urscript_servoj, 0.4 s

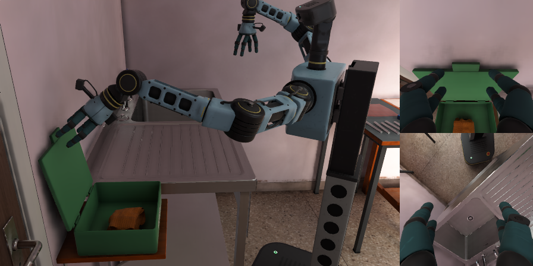R joints 143 49 -110 88 124 -111 -38, 427 -260 410, 0 1 -100, 19 98 1, 112, tips 19 -66 131, 19 66 131, -19 66 131, -19 -66 131. L joints 108 82 -89 66 -109 57 -74, 553 707 324, 67 41 -61, 52 -85 0, 76, tips 19 46 131, 19 -46 131, -19 -46 131, -19 47 131. Torso joints 700. Base. Camera -149 1273 683, 43 -81 -40, -88 -48 1
servoj([2.4950, 0.8485, -1.9150, 1.5442, 2.1652, -1.9458, -0.6686]) # right
rq_move(0) # right
set_thumb([0.019, -0.066, 0.131]) # right
set_index([0.019, 0.066, 0.131]) # right
set_middle([-0.019, 0.066, 0.131]) # right
set_ring([-0.019, -0.066, 0.131]) # right
servoj([1.8894, 1.4283, -1.5592, 1.1433, -1.8993, 1.0020, -1.2882]) # left
rq_move(81) # left
set_thumb([0.019, 0.046, 0.131]) # left
set_index([0.019, -0.046, 0.131]) # left
set_middle([-0.019, -0.046, 0.131]) # left
set_ring([-0.019, 0.047, 0.131]) # left
set_torso([0.700])
set_base([0.000, 0.000, 0.0000])

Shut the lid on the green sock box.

servoj([2.4967, 0.8468, -1.9139, 1.5406, 2.1664, -1.9489, -0.6692]) # right
servoj([1.9440, 1.3280, -1.7129, 0.9651, -1.7952, 0.9150, -1.3569]) # left
set_thumb([0.019, 0.047, 0.131]) # left
set_ring([-0.019, 0.046, 0.131]) # left
set_torso([0.698])
